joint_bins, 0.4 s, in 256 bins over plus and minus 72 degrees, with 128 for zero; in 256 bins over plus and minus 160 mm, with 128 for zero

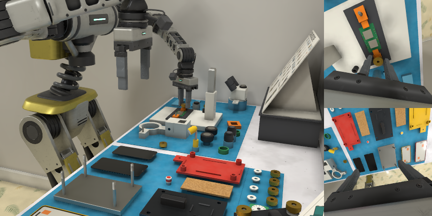R joints 94 68 -77 114 -81 105 -132, 380 -300 1037, 0 0 -100, 0 -100 0, 110. L joints 61 77 -90 121 69 -69 -74, 318 320 797, 0 0 -100, -85 53 0, 34. Torso joints 401. Base. Camera 723 -1021 1211, -34 89 -30, 93 36 1

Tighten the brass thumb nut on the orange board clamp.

128 128 128 128 128 128 128 255 121 128 135 128 127 126 219 78 128 128 128 128
